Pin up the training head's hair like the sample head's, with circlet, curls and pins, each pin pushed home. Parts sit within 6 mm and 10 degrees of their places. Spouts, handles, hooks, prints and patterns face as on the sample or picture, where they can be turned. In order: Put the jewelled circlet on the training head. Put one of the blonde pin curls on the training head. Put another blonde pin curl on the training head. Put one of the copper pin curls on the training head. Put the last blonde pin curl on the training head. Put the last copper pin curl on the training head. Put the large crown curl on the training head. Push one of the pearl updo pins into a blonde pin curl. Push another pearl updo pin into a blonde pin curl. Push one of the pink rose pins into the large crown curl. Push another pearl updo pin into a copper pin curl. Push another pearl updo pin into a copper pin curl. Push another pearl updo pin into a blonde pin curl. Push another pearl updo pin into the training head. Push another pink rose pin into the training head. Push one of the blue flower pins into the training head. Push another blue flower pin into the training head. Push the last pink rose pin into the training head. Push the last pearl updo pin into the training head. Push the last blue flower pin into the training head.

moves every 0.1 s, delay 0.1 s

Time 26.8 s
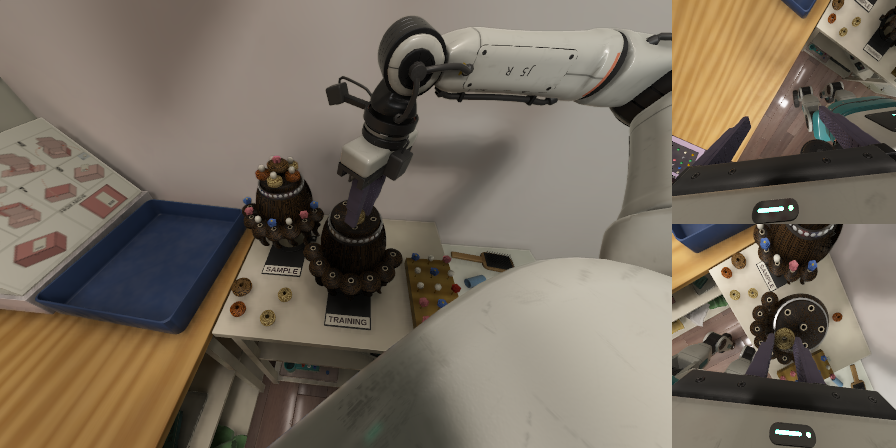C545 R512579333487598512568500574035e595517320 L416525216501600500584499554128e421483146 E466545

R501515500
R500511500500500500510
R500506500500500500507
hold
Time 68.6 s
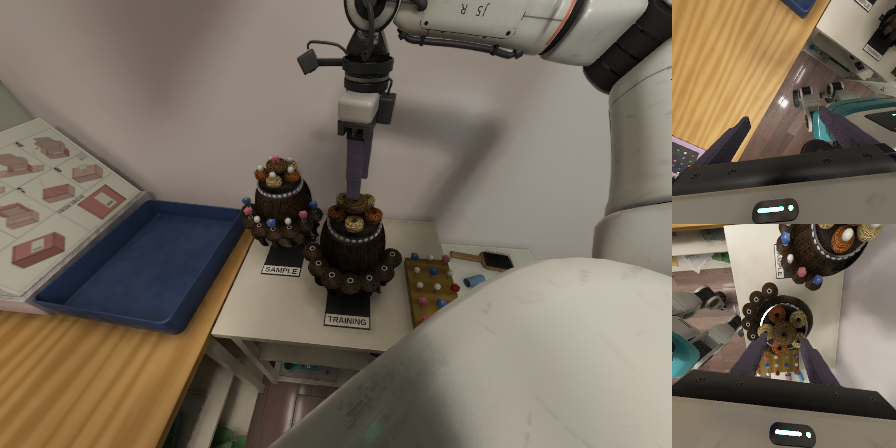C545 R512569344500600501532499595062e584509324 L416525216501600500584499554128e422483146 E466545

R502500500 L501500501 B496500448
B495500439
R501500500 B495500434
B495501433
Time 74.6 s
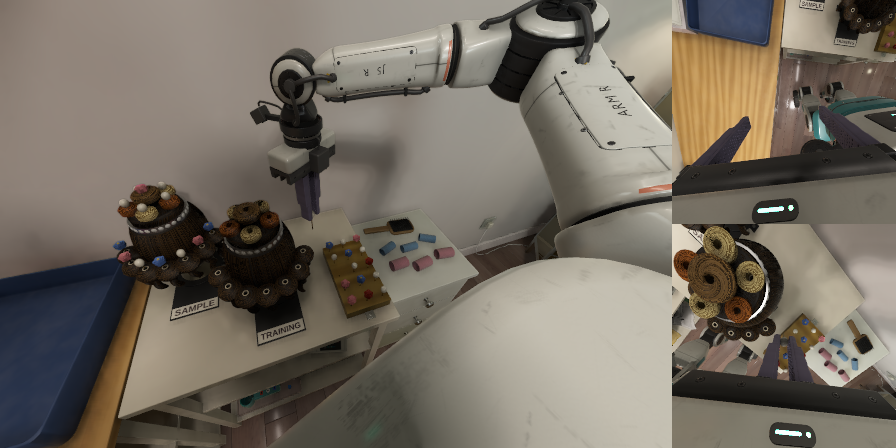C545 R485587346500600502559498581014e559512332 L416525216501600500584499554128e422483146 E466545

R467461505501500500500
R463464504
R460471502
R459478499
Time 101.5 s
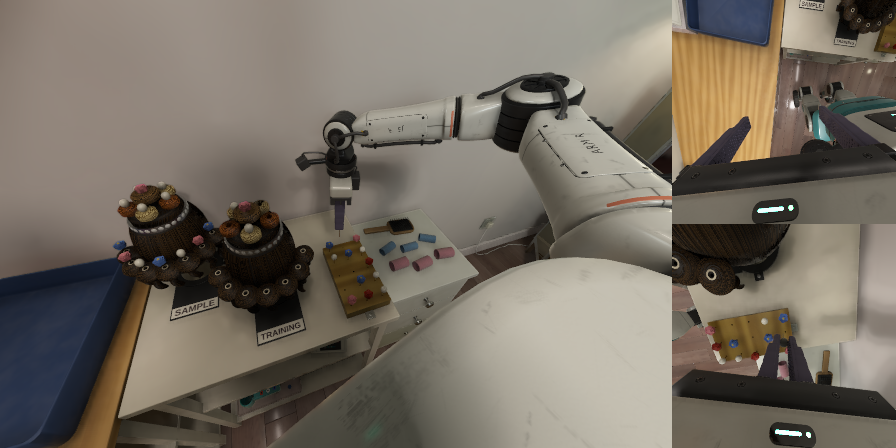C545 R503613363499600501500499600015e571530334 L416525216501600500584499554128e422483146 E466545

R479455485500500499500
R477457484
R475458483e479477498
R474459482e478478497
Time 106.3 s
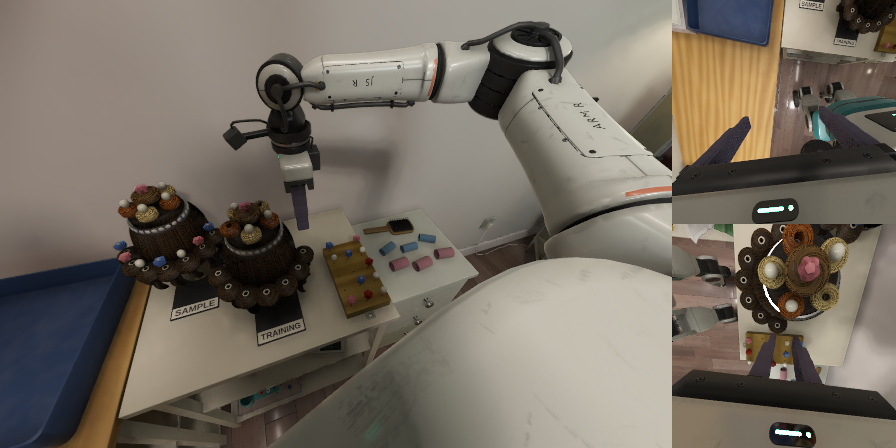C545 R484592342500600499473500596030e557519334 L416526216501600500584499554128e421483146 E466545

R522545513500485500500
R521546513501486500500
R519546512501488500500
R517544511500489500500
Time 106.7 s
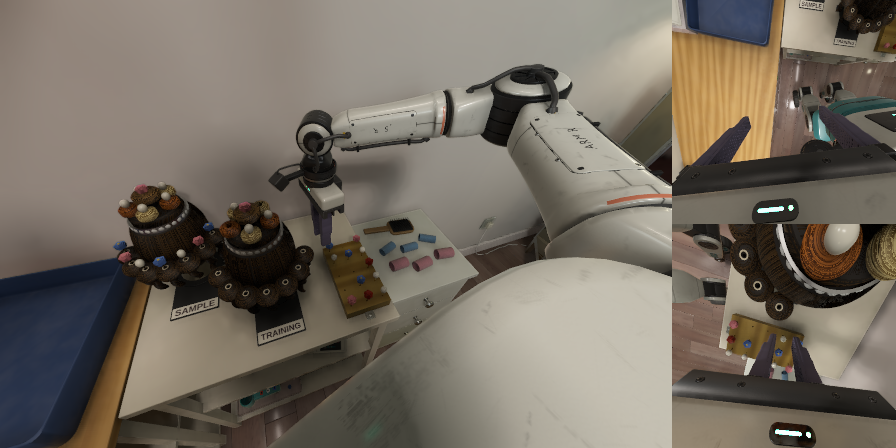C545 R494613347500600500452500588030e566529335 L416526216501600500584499554128e421483146 E466545

R515540510500491500500e504513500
R512534509501493500500e503512500
R506523505e501509500
R501515501500499500500
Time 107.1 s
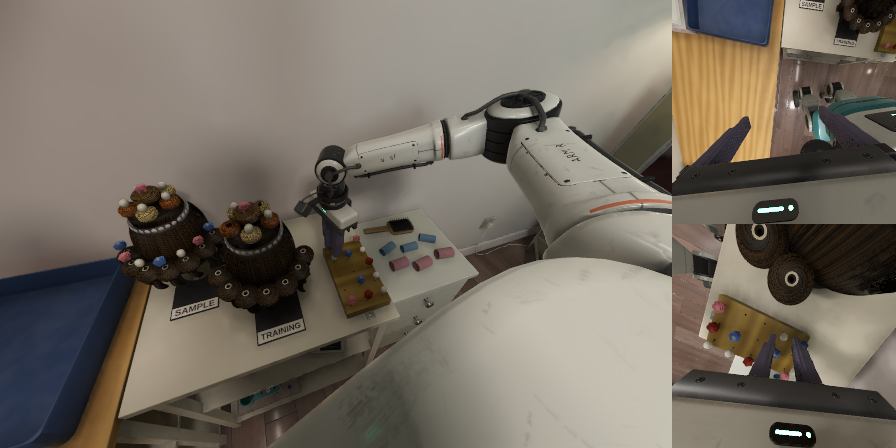C545 R500629351500600500441500581030e568536335 L416525216501600500584499554128e421483146 E466545

R499507500
hold
hold
hold
R501506500
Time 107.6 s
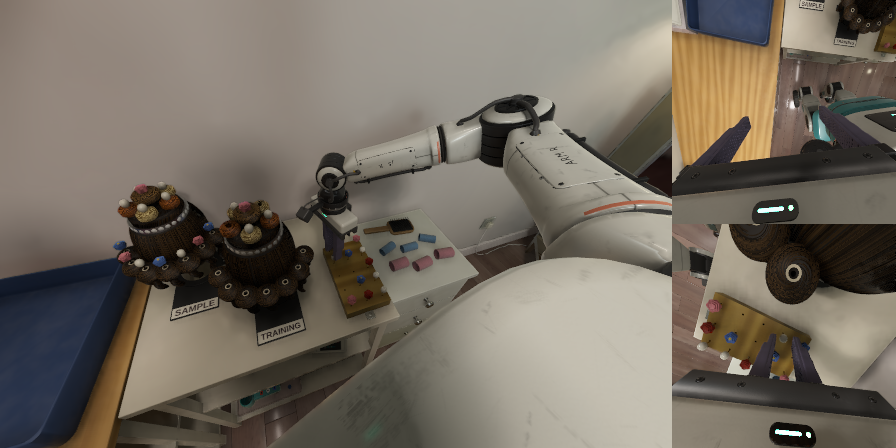C545 R500632351500600500441500581030e568537335 L416525216501600500584499554128e421483146 E466545

R502512500
R501513500
R500509501
R500505500
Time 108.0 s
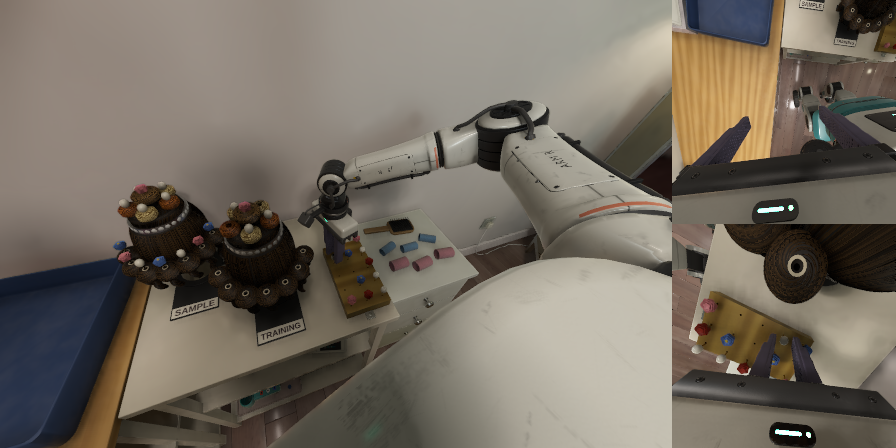C545 R500637351500600500441500581030e567539335 L416525216501600500584499554128e421483146 E466545

hold
hold
R500500500500500500470
hold
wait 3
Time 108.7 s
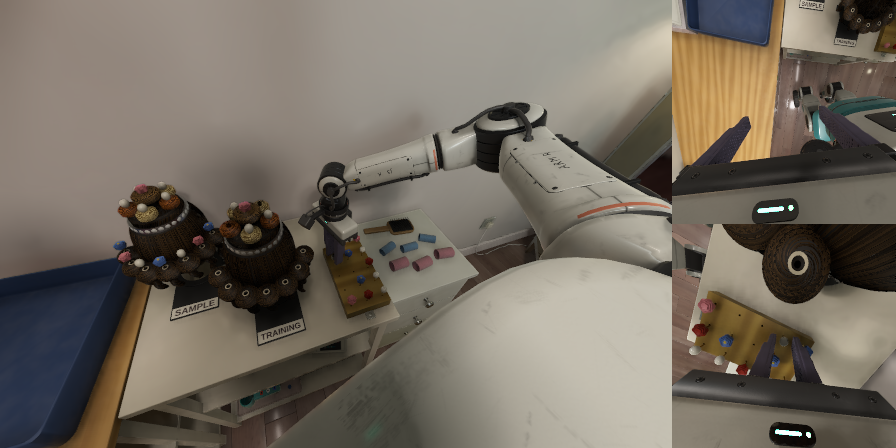C545 R500637351500600500441500581030e567540335 L416525216501600500584499554128e421483146 E466545

hold
R500498500
R500493500
R500486500
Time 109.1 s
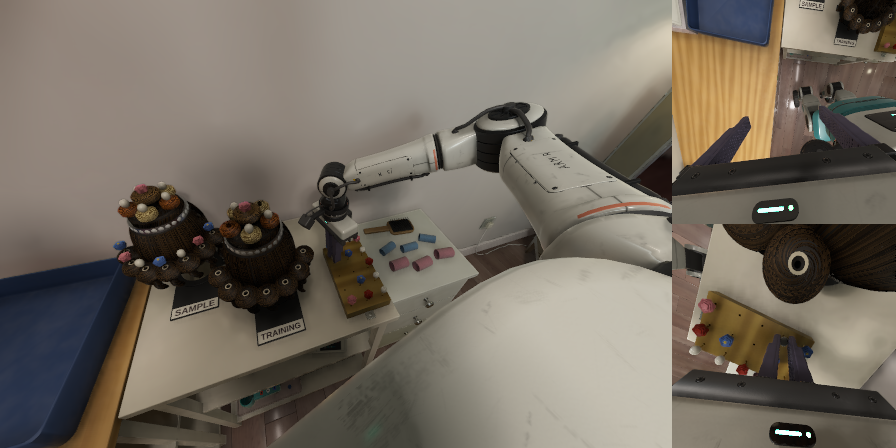C545 R500637351500600500441500581014e567540335 L416525216501600500584499554128e421483146 E466545

R500478500
R499470499
R495461495
R490454490
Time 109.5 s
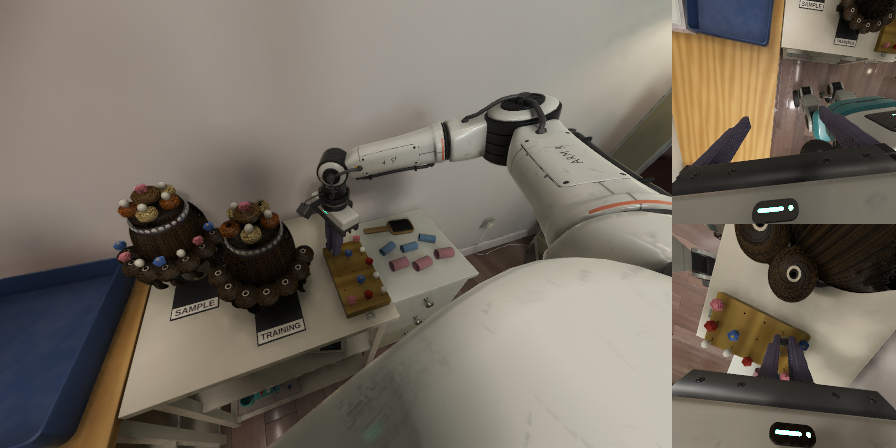C545 R500628351500600500441500581014e569536334 L416525216501600500584499554128e421483146 E466545

R487452487e495477499
R486453485499500499500
R484454484
R482454483
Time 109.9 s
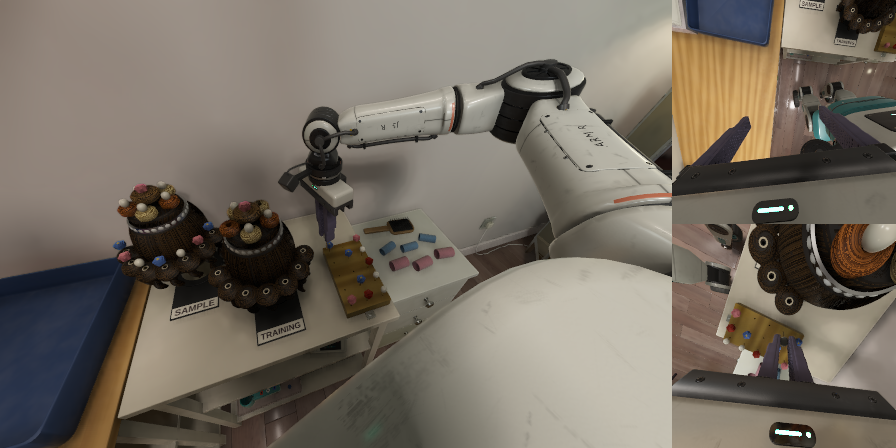C545 R495606346500600500441500581014e568526334 L416525216501600500584499554128e422483146 E466545

R481454483498500499500
R480455483
R477457483
R475458484e475478495
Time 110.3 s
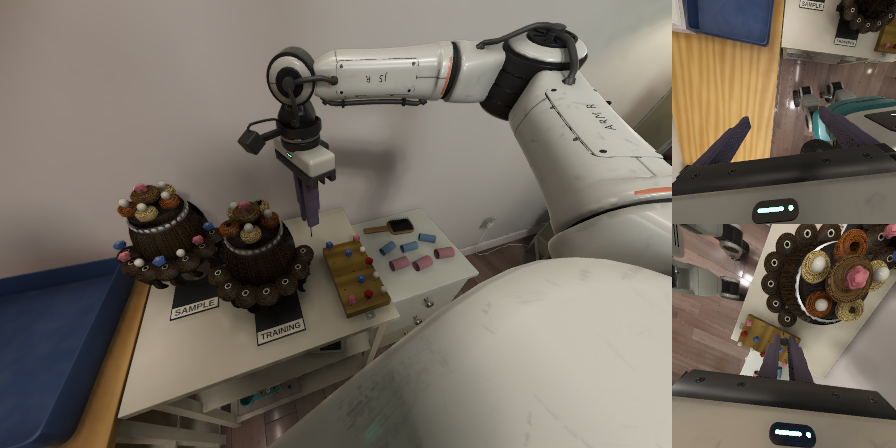C545 R486585338501600498441502581014e560518333 L416525216501600500584499554128e422483146 E466545

R472460484e471477493
R468463485e467480491
R462468488e462484489
R457474491500500501500e458487487
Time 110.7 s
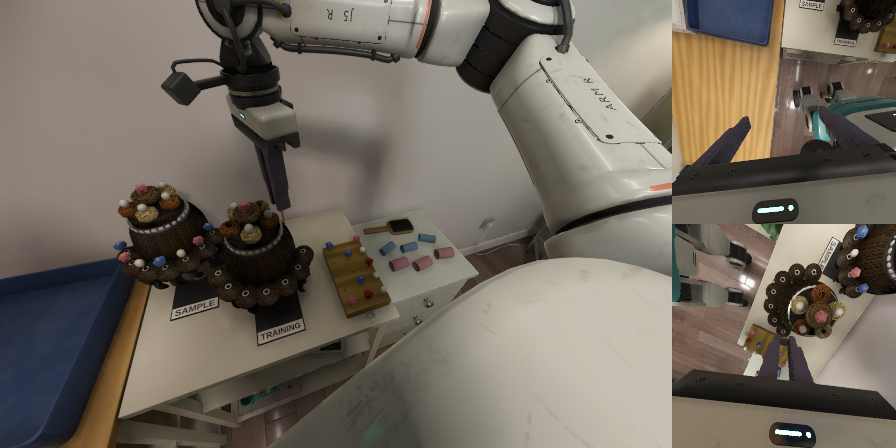C545 R473568331501600498441503581014e547509331 L416525216501600500584499554128e421483146 E466545

R456486495
R457497500502500501500
R464509505
R473518509502500501500
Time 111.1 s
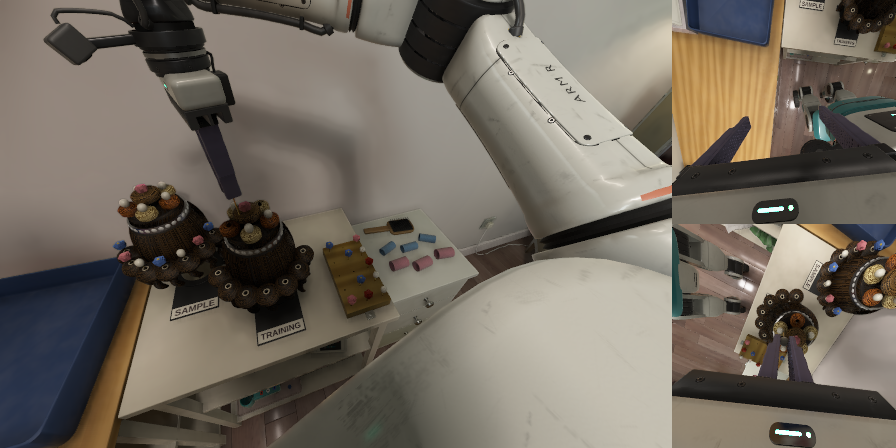C545 R454560329501600498441502581014e527505325 L416525216501600500584499554128e422483146 E466545

R486518507
R496514503
R500507501
R501502500500500501500
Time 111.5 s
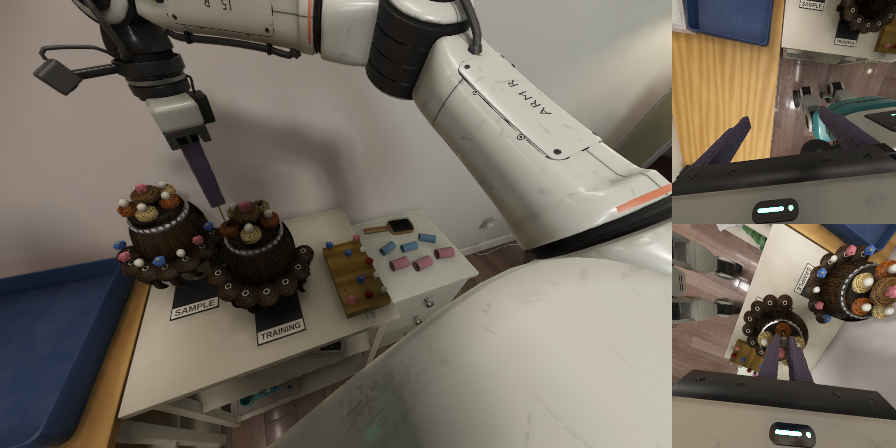C545 R447567332501600500441500581014e520509323 L416525216501600500584499554128e422483146 E466545

hold
R500500500
hold
R501504500
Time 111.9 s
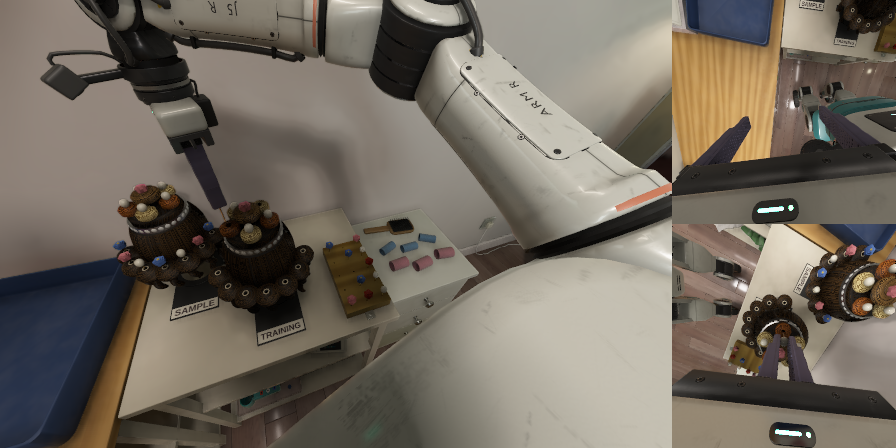C545 R447568332500600500441500581014e521509324 L416525216501600500584499554128e421483146 E466545

R501509500
R501513500
R500516500
R500516500
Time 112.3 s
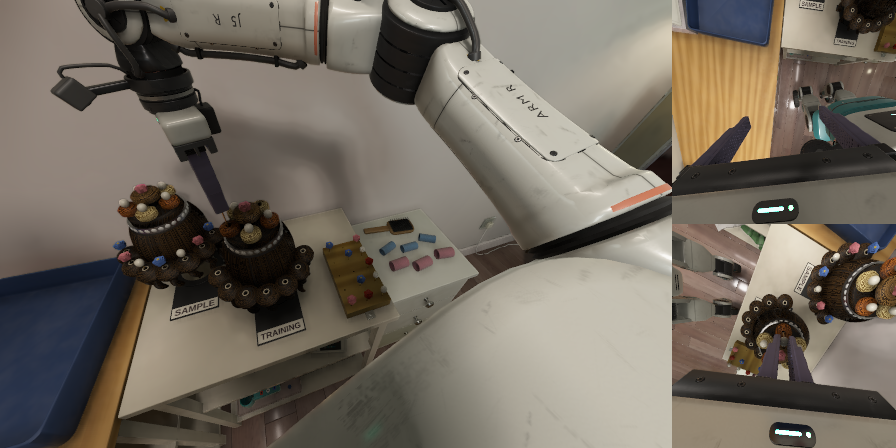C545 R447571332500600500441500581014e522511325 L416525216501600500584499554128e421483146 E466545

R500515499
R500515499
R500515499
R500517499
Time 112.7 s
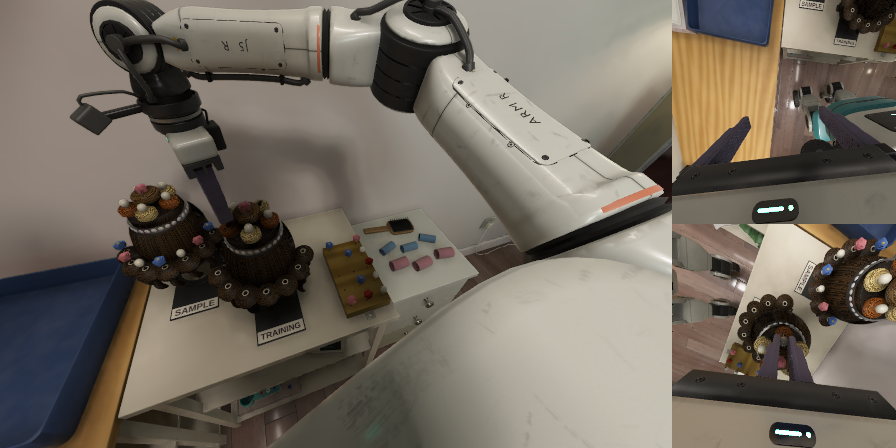C545 R447577332499600500441499581014e522513326 L416525217501600500584499554128e421483146 E466545

R500515500
R500510500
hold
hold
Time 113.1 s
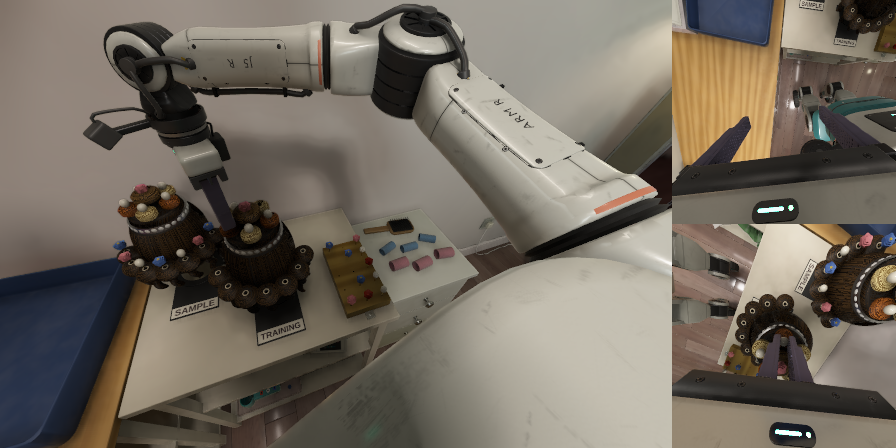C545 R447581332499600500441499581014e522515327 L416525217501600500584499554128e421483146 E466545

R500502500
R500500500500500499516
R500499500
hold
hold
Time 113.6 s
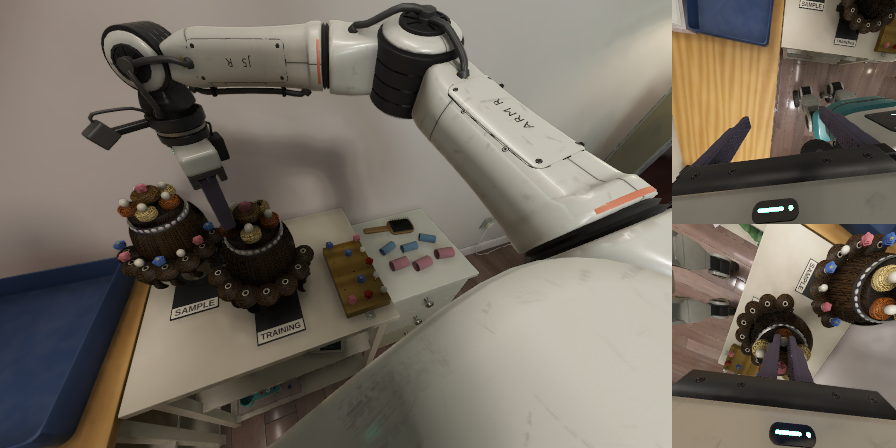C545 R447581331500600500441500581015e522515326 L416525216501600500584499554128e422483146 E466545

R500498500
R500489500
R501480501
R510475507500498500500
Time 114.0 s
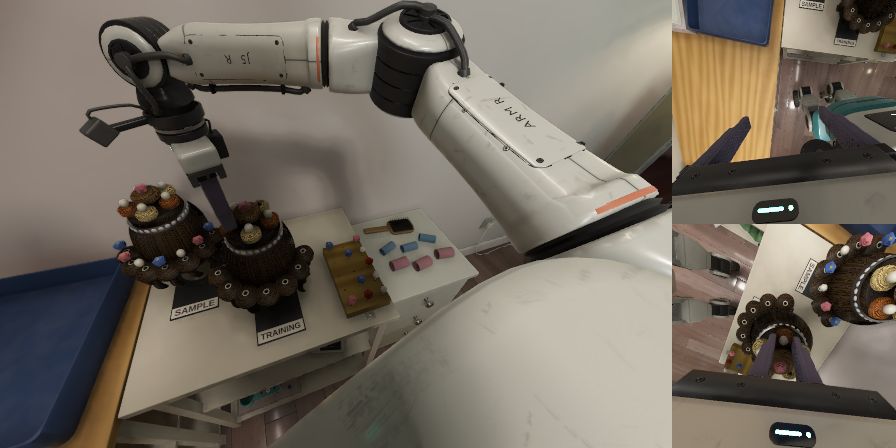C545 R447579331500600500441500581030e522514326 L416525216501600500584499554128e422483146 E466545

R521474514500496500500
R531481519500495501500e530489508
R537490522501494501500
R542501522501493500500
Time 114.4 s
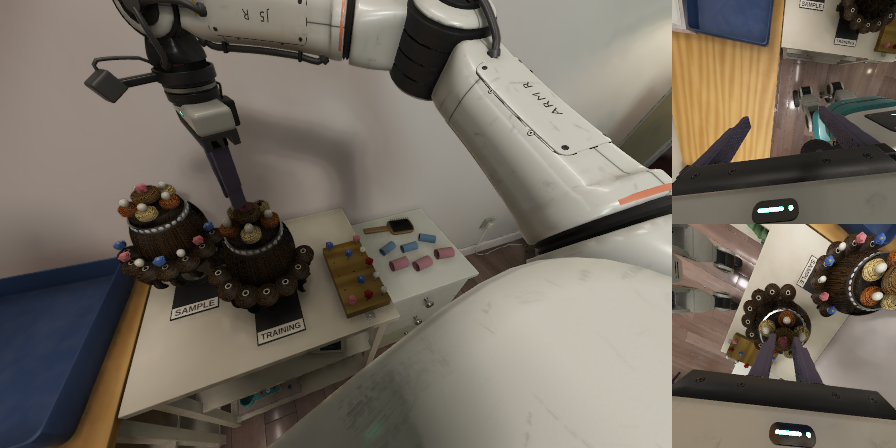C545 R456569337499600501437499578030e530510328 L416525216501600500584499554128e422483146 E466545

R544511521500492499500
R543521519500490499500
R541527516500490499500
R539532513500490499500
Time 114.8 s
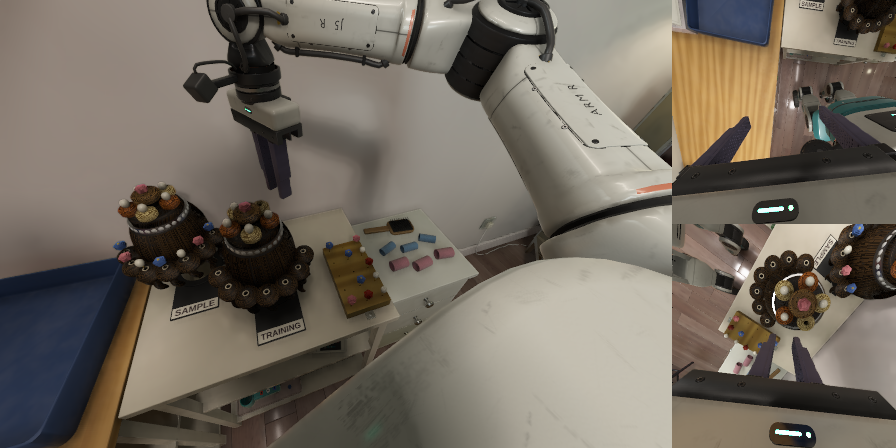C545 R475573346499600501428498569030e549513332 L416525216501600500584499554128e421483146 E466545

R537534512500490499500
R535536511500490500500
R534538510500489500500e532515498
R534539509499489499500
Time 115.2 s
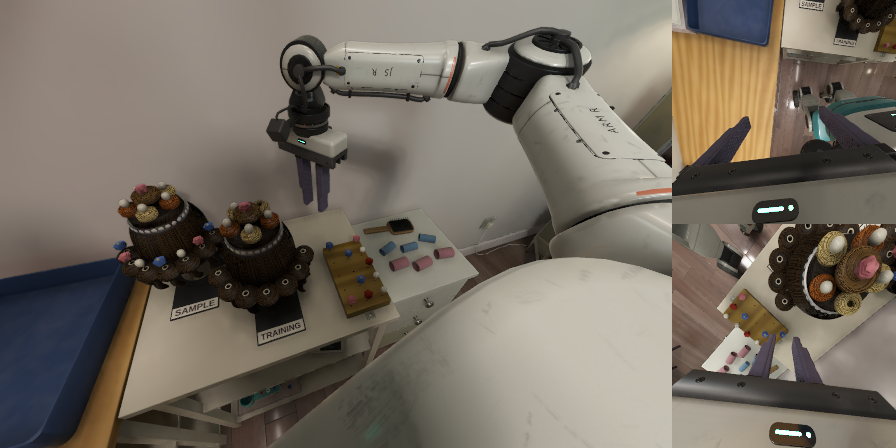C545 R492588351499600501418498557030e566522334 L416525216501600500584499554128e421483146 E466545

R532540509499490499500
R531541508500491499500
R530541508500492500500
R529542508500492500500
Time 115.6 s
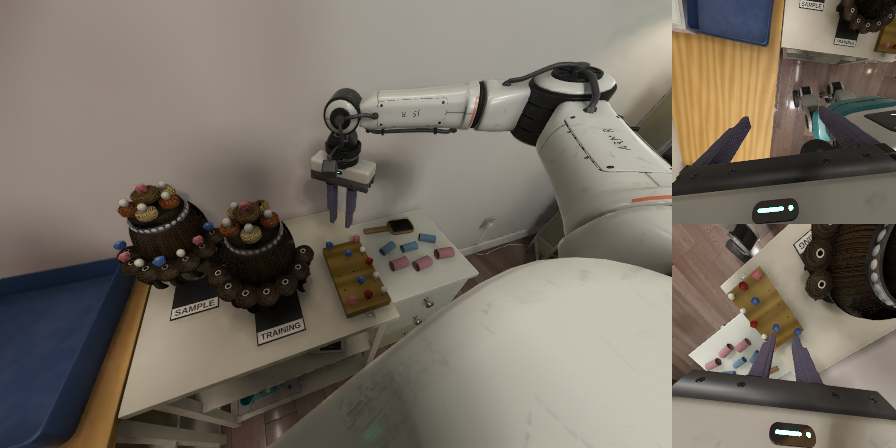C545 R506606355500600500410500543030e577529332 L416525216501600500584499554128e421483146 E466545

R528542507500493500500
R524538506500495500500
R519532505500496500500
R510523503
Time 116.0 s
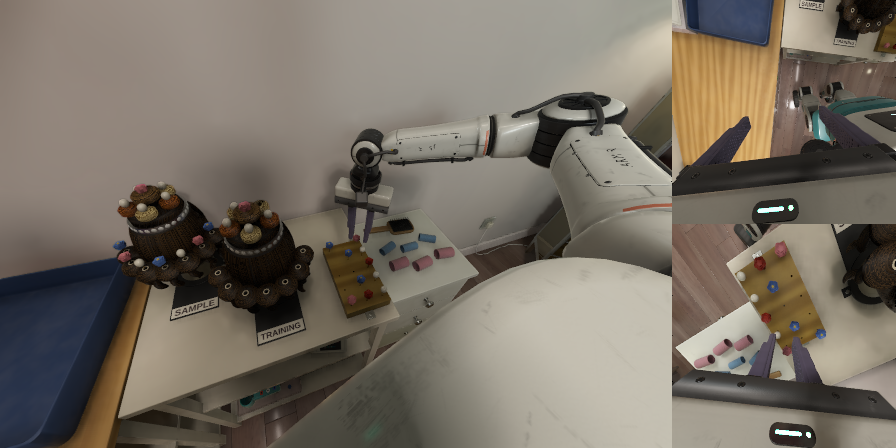C545 R519624358500600500406500533030e585536329 L416525216501600500584499554128e421483146 E466545

R503515501
R500507500
hold
hold
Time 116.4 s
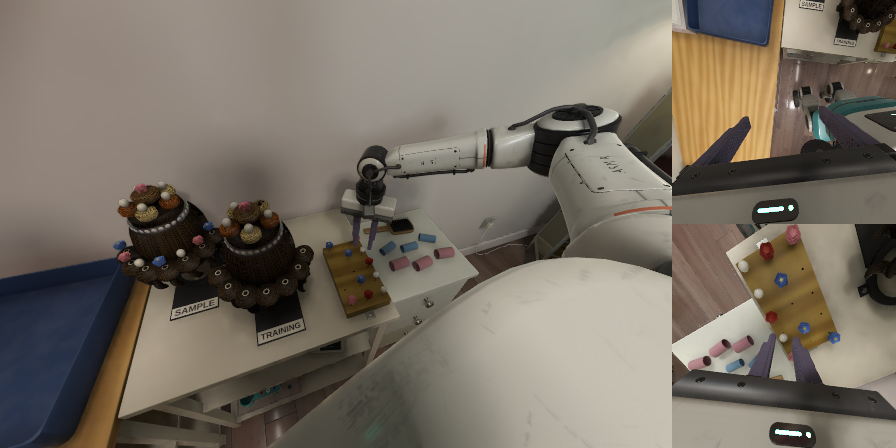C545 R521632358500600500405500531030e586539329 L416525216501600500584499554128e422483146 E466545

R499506499e496499502
R499513499
R500512500
R501509499
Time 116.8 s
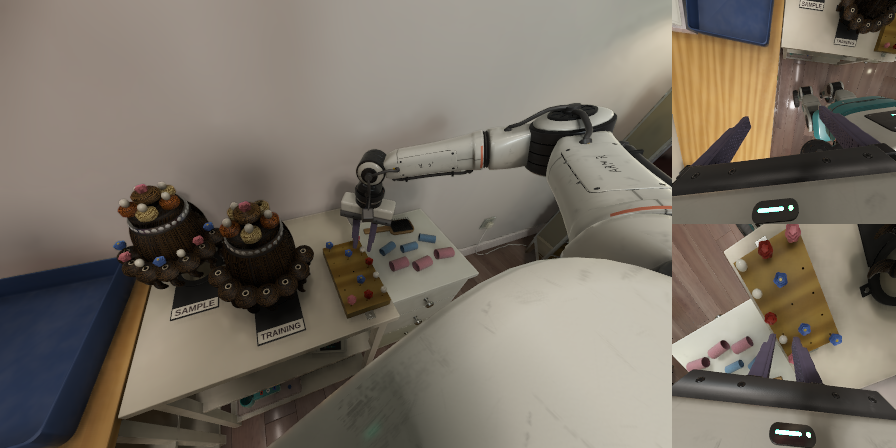C545 R521635358500600500405500531030e585539329 L416525216501600500584499554128e422483146 E466545

R500505500
hold
hold
R500500500500500500470
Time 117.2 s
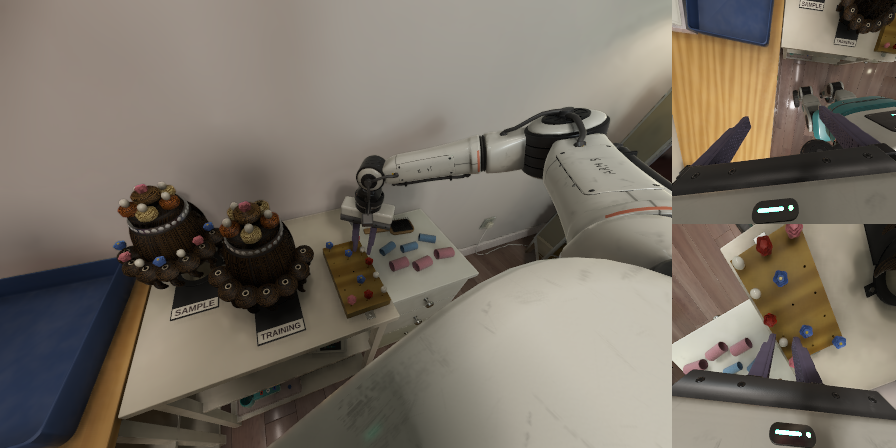C545 R521637358500600500405500531030e584540329 L416525216501600500584499554128e422483146 E466545

hold
hold
hold
hold
hold
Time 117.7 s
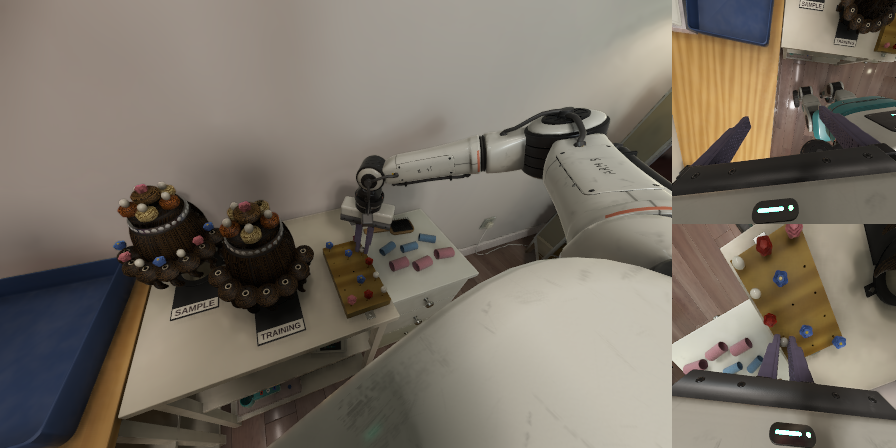C545 R521637358500600500405500531015e584540330 L416525216501600500584499554128e421483146 E466545

R500499500
R500493500
R500485500
R500477500
R499472499
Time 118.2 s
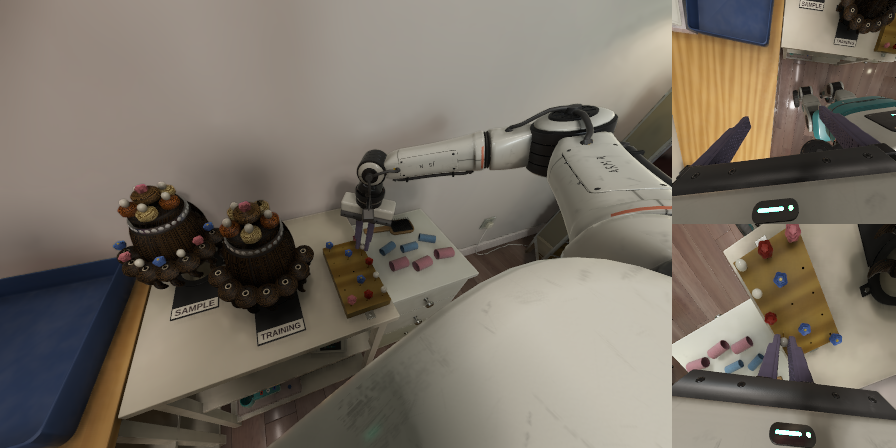C545 R521633358500600500405500531015e585539329 L416525216501600500584499554128e421483146 E466545

R493466499
R487462498
R481460496e489483504
R476459495
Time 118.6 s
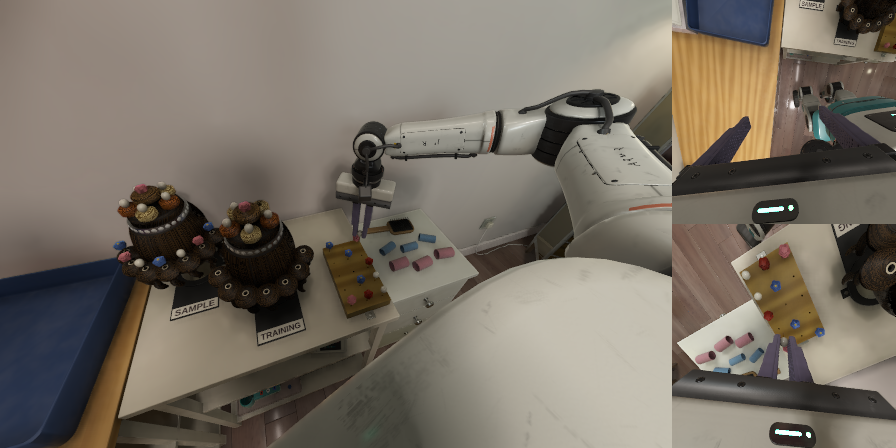C545 R517617357499600500405499531015e586535329 L416525216501600500584499554128e421483146 E466545

R472459495
R470459495
R467460495
R465461494
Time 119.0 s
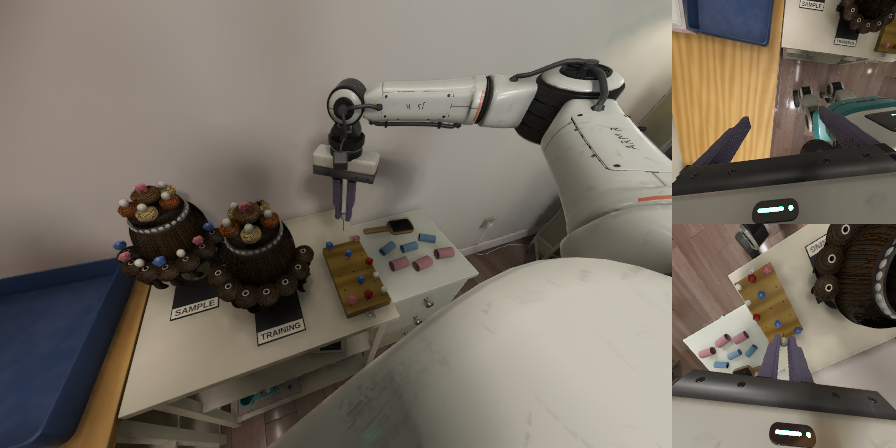C545 R504598355500600500405500531015e577527331 L416525216501600500584499554128e421483146 E466545

R464463494
R464464494
R462466493
R461467493e460480497
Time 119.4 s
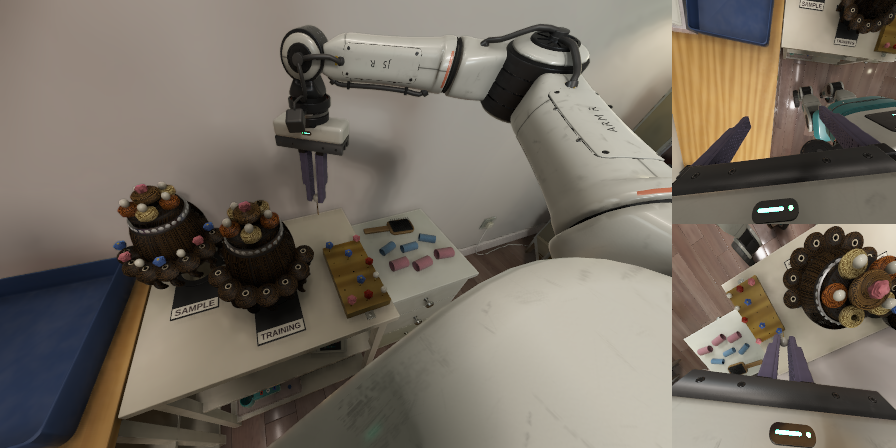C545 R488582353500600500405500531015e563520334 L416525216501600500584499554128e422483146 E466545

R461470493
R461473493
R463478494
R466484494
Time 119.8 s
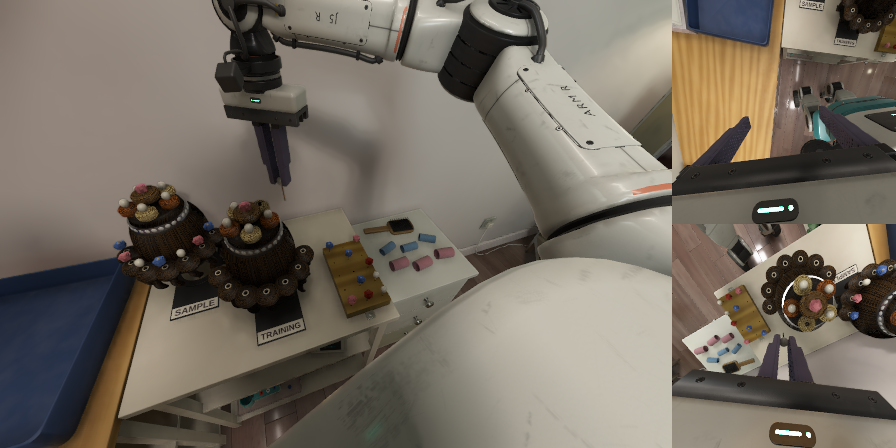C545 R470568350500600500405500531015e545512332 L416525216501600500584499554128e422483146 E466545

R471491495
R478498496
R488506498
R496510500
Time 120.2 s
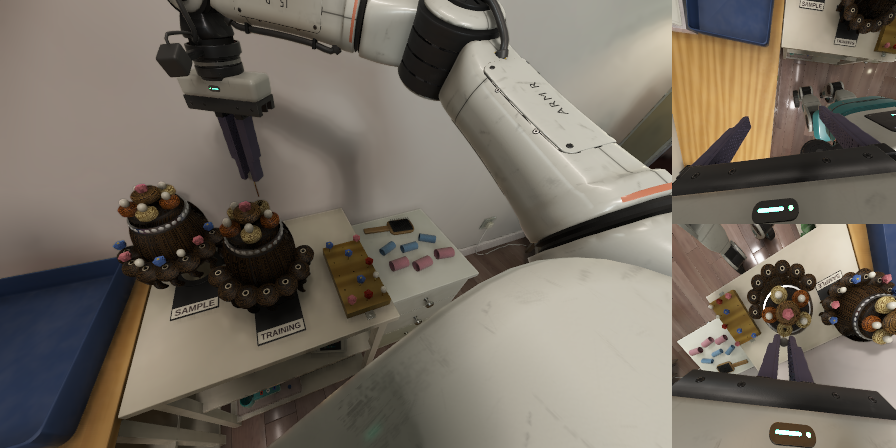C545 R459565348500600500405500531015e531511328 L416525216501600500584499554128e422483146 E466545

R500507500
hold
hold
hold
R501504501
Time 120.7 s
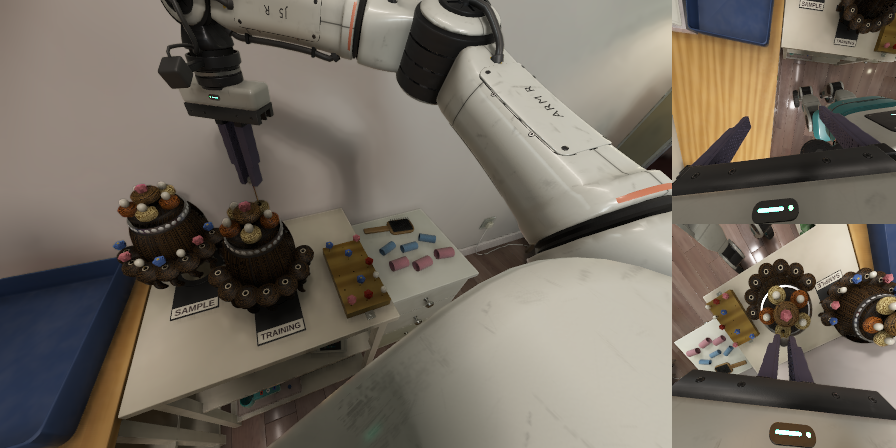C545 R458568348500600500405500531015e530512329 L416525216501600500584499554128e422483146 E466545

R502508501
R502513501
R501516500
R500517499
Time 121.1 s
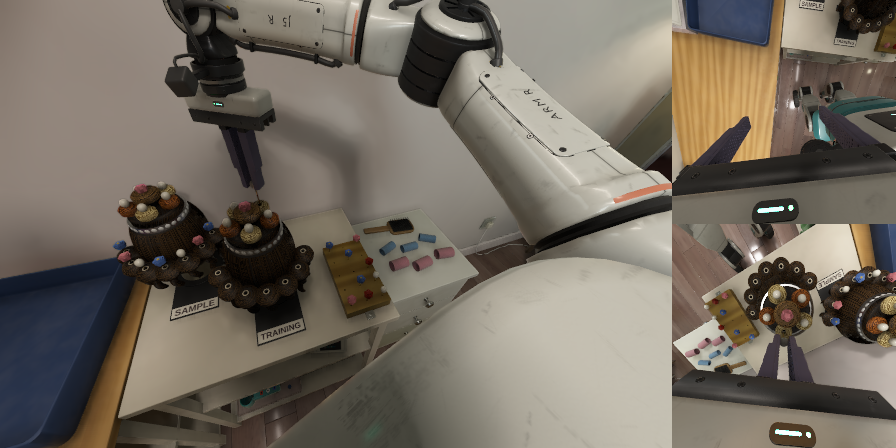C545 R459571348500600500405500531015e531513329 L416525216501600500584499554128e421483146 E466545

R499515499
R501515499
R501515499
R501517499
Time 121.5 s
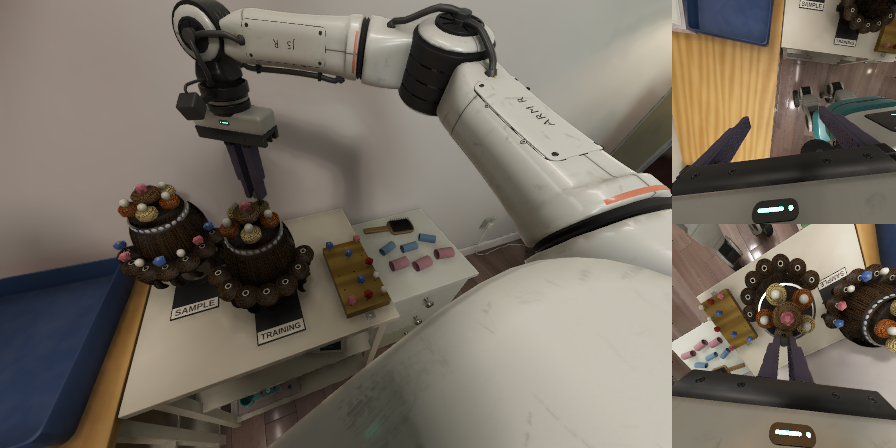C545 R459577348499600500405499531014e532516331 L416525217501600500584499554128e421483146 E466545

R501516500
R501511500
hold
hold
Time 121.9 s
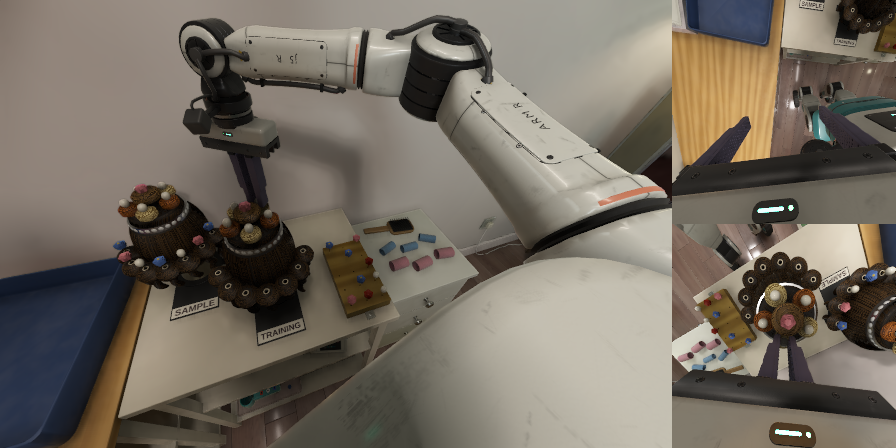C545 R459581348499600500405499531014e533518331 L416525217501600500584499554128e421483146 E466545

R501502500
R501500500500500499516
R501499500
hold
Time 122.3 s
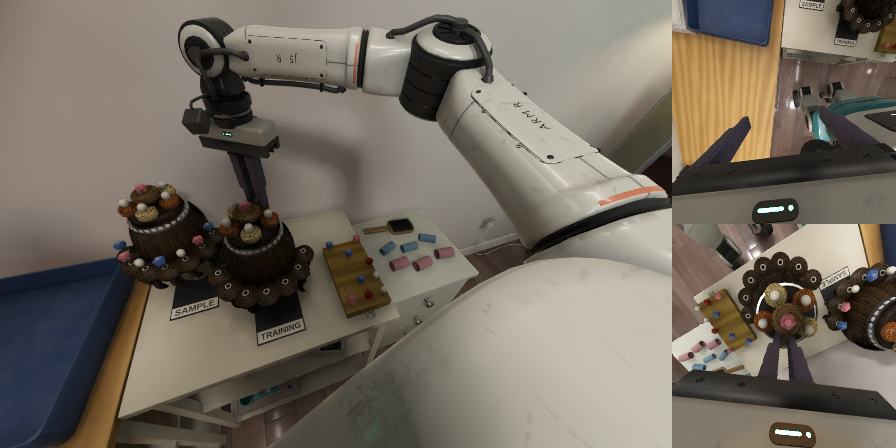C545 R459581347499600500405499531014e533518331 L416525216501600500584499554128e422483146 E466545

hold
hold
hold
R499498500
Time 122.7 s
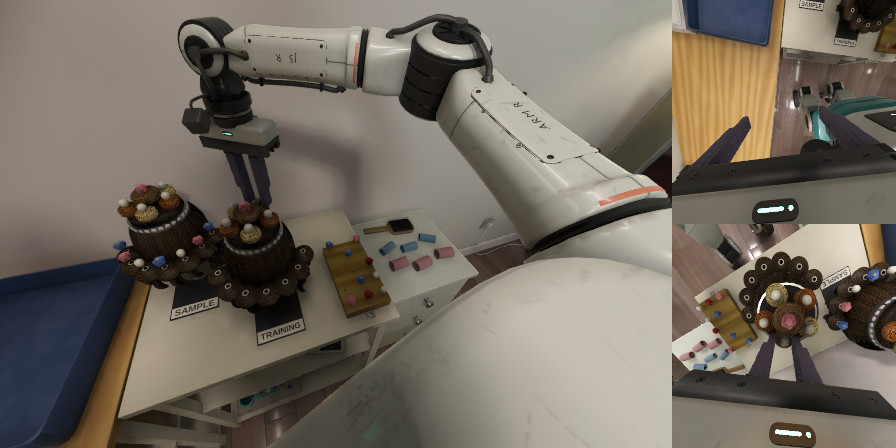C545 R459581347500600500405500531030e533518331 L416525216501600500584499554128e421483146 E466545

R499490500
R502482500
R512484499500499500500
R523491498500498500500
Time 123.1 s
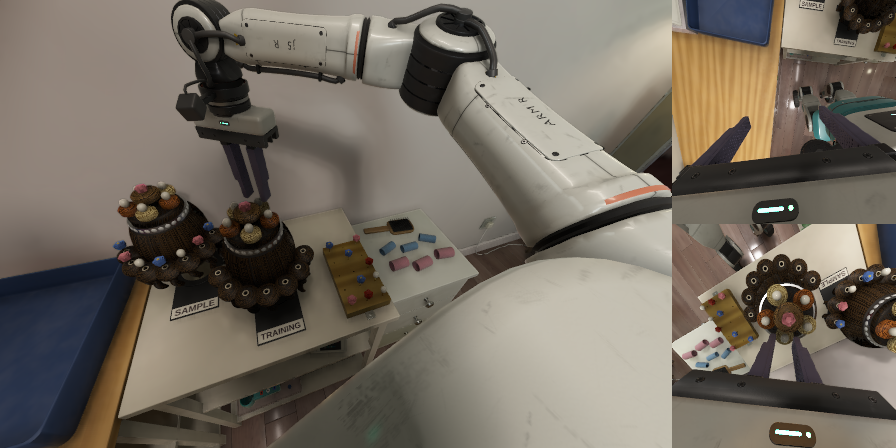C545 R460576347500600500405500531030e532516331 L416525216501600500584499554128e422483146 E466545

R532500497500497500500e534496506
R539509496499496500500e541500506
R542517495499496500500
R544523495500496500500
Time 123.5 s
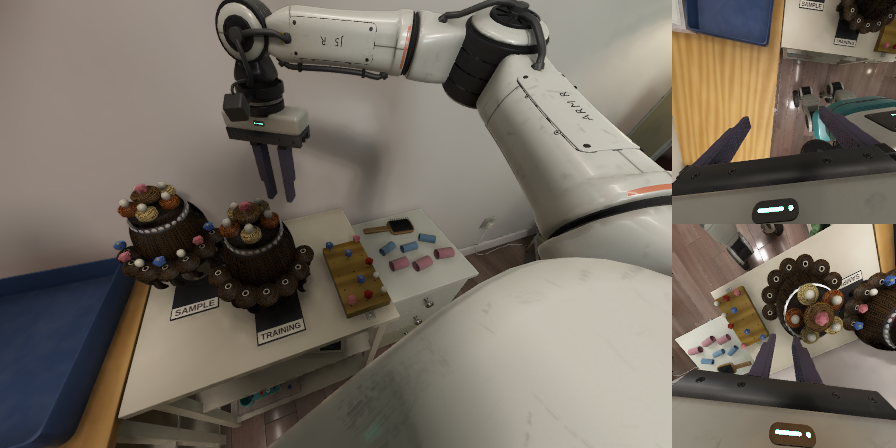C545 R475577346499600500404499526030e547514333 L416525216501600500584499554128e421483146 E466545

R543528495500495499500
R541531494499495499500
R539533494499495500500
R539535493500495500500
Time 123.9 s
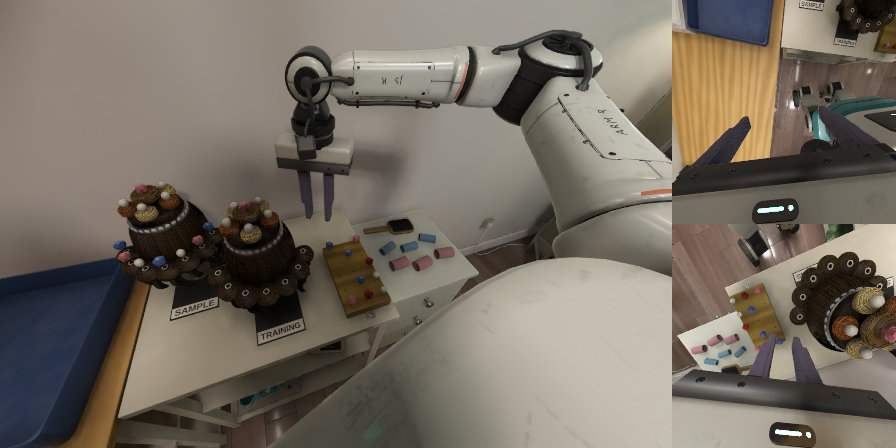C545 R494590343499600500402499519030e567521333 L416525216501600500584499554128e422483146 E466545

R538536493500495499500
R536537494499495499500
R534537494499495499500
R534538493500495500500e530512487
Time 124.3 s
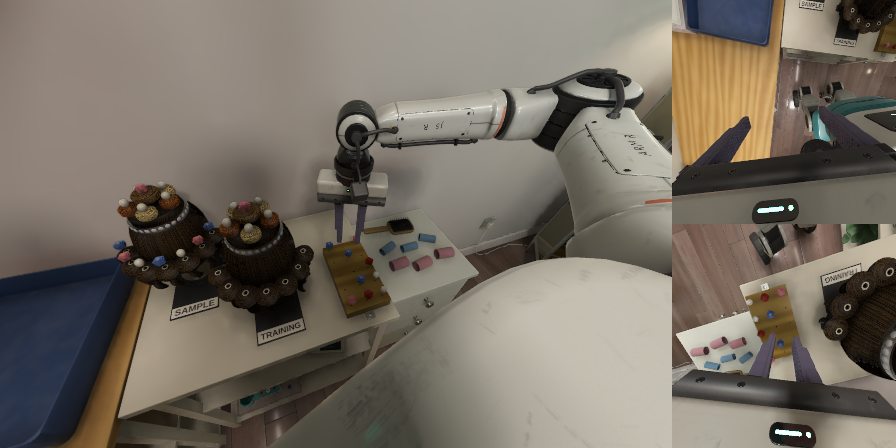C545 R510606340500600500401500511030e583529330 L416525216501600500584499554128e422483146 E466545

R533538494500496500500
R530536494500497500500
R525533495500497499500
R519529496
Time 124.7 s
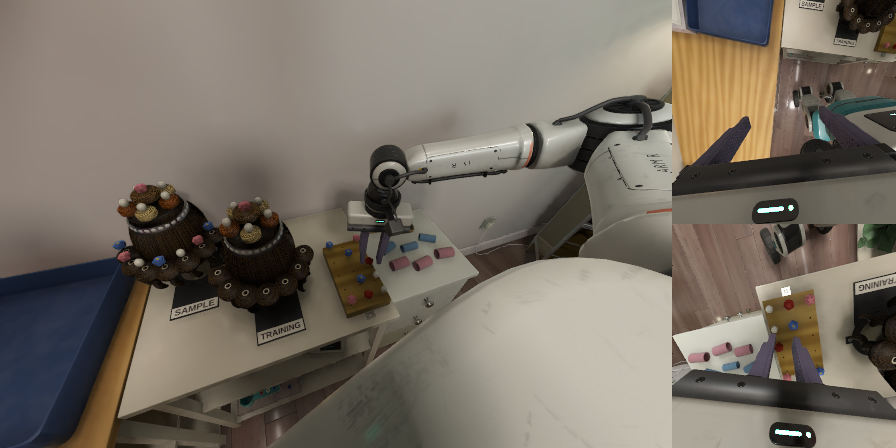C545 R524623337500600500400500505030e595535324 L416525216501600500584499554128e422483146 E466545

R510522498
R503514500
R501507500
R500502500
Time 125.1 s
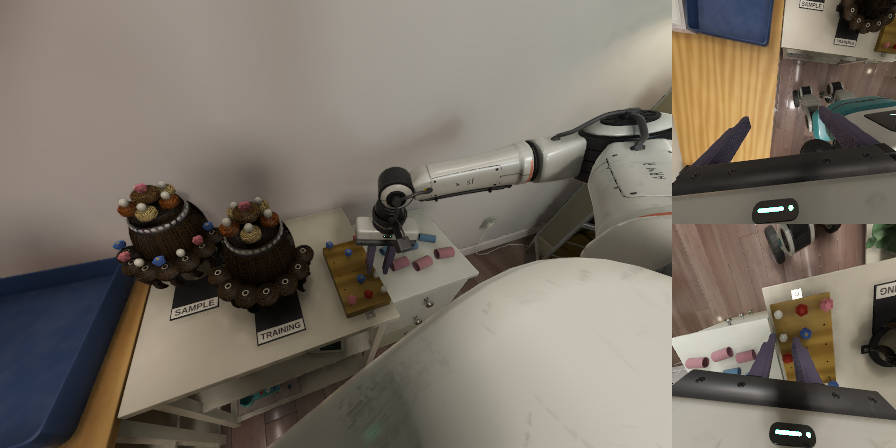C545 R528632336500600500400500504030e597538322 L416525216501600500584499554128e422483146 E466545

hold
hold
R500506501
R501512501
R501512500
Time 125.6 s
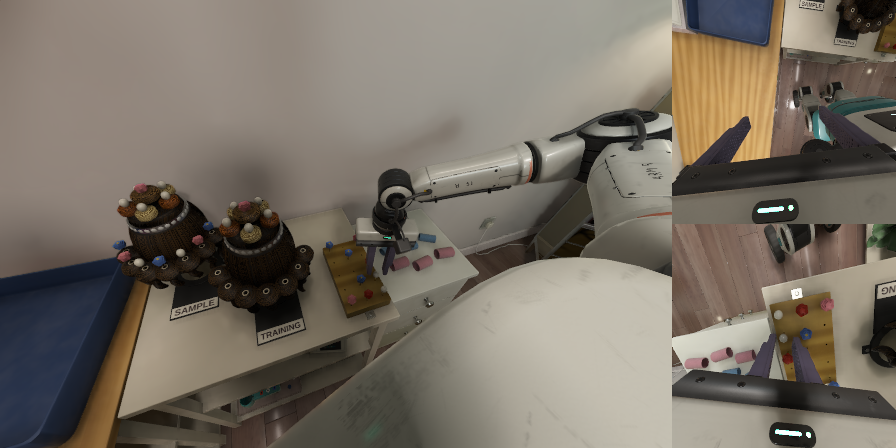C545 R528633336500600500400500504030e597539322 L416525216501600500584499554128e422483146 E466545

R500509500
hold
hold
R500500500500500500470
